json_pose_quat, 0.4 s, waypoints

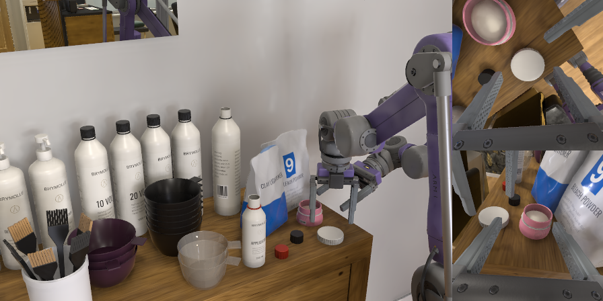R 444 -24 60, 3 94 -35, 100 -1 6, 80. L 375 43 58, 0 0 -100, -61 -79 0, 80. Camera -344 776 649, 79 -48 -38, -52 -85 -2
{"right": {"position": [0.444, -0.024, 0.060], "rotation": [0.383, -0.571, -0.590, -0.423], "gripper": 0.080}, "left": {"position": [0.375, 0.043, 0.058], "rotation": [0.001, 0.946, -0.325, -0.001], "gripper": 0.080}}

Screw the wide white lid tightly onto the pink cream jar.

{"right": {"position": [0.459, -0.027, 0.027], "rotation": [0.398, -0.599, -0.535, -0.443]}, "left": {"position": [0.375, 0.043, 0.051], "rotation": [-0.001, 0.952, -0.305, -0.001]}}
